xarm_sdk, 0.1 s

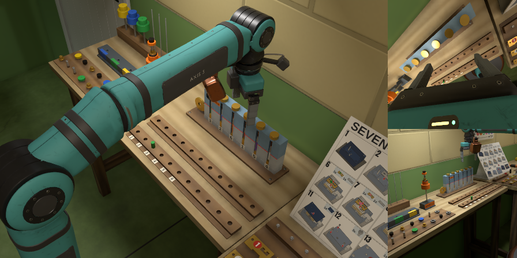R 630 -97 207, 0 1 -100, -62 -78 0, 100. Camera -64 -468 885, 57 44 -70, 60 -80 -1
arm.set_servo_cartesian([629.6, -97.3, 207.4, -179.8, 0.3, -38.5])
arm.set_gripper_position(773)

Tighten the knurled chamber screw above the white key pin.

finish()
